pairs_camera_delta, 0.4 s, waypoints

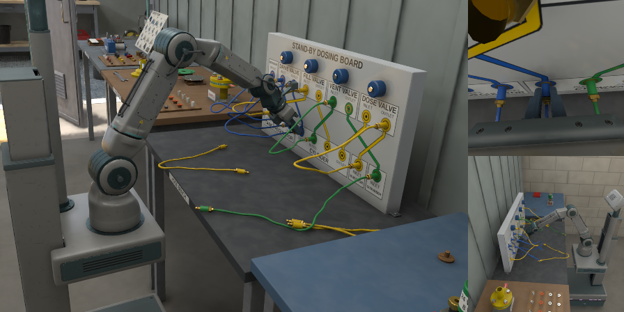R 220 -93 1602, 57 61 55, 42 36 -83, 14. Base. Camera 604, 4 -93 -37

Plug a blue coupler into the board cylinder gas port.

position x=-3 y=+0 z=+1 rotation rx=-0.1 ry=-0.2 rz=+0.3 grip=-14 | base forward=+1 left=+0 turn_left=+0.0
